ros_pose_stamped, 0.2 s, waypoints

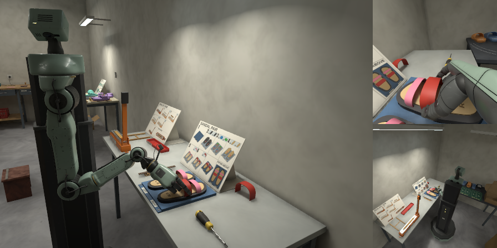R 297 455 51, 1 67 -74, 100 0 1, 59, tips 21 4 149, 21 110 151, 8 54 76, -14 52 67. Base. Camera 1203 -53 644, -84 48 -26, 50 87 1
pose: {position: {x: 0.2970, y: 0.4549, z: 0.0507}, orientation: {x: -0.660, y: -0.659, z: -0.258, w: 0.252}}
gripper: {position: 0.0594}
thumb: {thumb_x: 0.0215, thumb_y: 0.0038, thumb_z: 0.1492}
index: {index_x: 0.0208, index_y: 0.1101, index_z: 0.1506}
middle: {middle_x: 0.0081, middle_y: 0.0544, middle_z: 0.0759}
ring: {ring_x: -0.0143, ring_y: 0.0521, ring_z: 0.0675}
base: {forward: 0.0000, left: 0.0000, turn_left: 0.000}

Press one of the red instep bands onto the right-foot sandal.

pose: {position: {x: 0.2969, y: 0.4561, z: 0.0465}, orientation: {x: -0.662, y: -0.660, z: -0.253, w: 0.250}}
gripper: {position: 0.0443}
thumb: {thumb_x: 0.0212, thumb_y: 0.0409, thumb_z: 0.1453}
index: {index_x: 0.0220, index_y: 0.0725, index_z: 0.1481}
middle: {middle_x: 0.0081, middle_y: 0.0538, middle_z: 0.0761}
ring: {ring_x: -0.0138, ring_y: 0.0513, ring_z: 0.0678}
